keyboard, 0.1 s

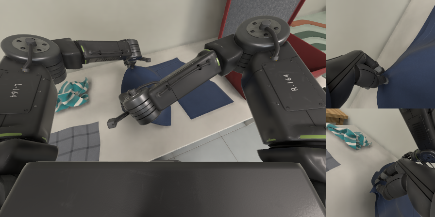R -142 392 216, -22 98 -1, -48 -10 87, 0, tips 11 40 101, 17 50 106, 1 49 105, -11 43 103, -24 43 92. L -183 463 549, -27 96 1, 19 7 -98, 0, tips 14 -34 105, 18 -47 106, 4 -45 106, -10 -39 103, -24 -40 92. Base. Head 0 60. Camera 1313, 0 87 50, 100 0 0

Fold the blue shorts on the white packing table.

R> d7 r10 w3 j1 L> d3 r4 w1 j1
